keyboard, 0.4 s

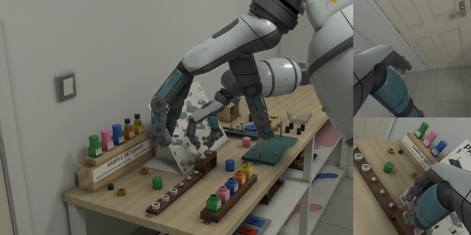R 84 604 1530, 1 100 0, -100 1 4, 22, tips 22 37 154, 34 80 154, 9 79 154. L 50 215 596, 0 100 0, 100 0 -3, 119, tips 21 14 152, 30 -130 154, 6 -130 154. Base. Camera 733, -1 31 95, 100 3 0

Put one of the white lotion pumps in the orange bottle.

R> f6 w11 q1
